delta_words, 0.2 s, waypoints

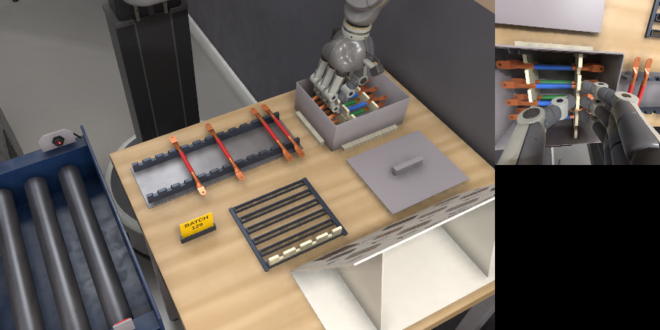R 209 795 911, -10 99 -5, -89 -11 -45, 6, tips 0 -16 175, 30 14 178, 0 14 178, -30 13 178. Base. Camera 1714, -1 75 66, 100 1 0

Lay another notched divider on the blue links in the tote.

R right 0 open 5t500498500i500502500m500503500r500504500 B500500500
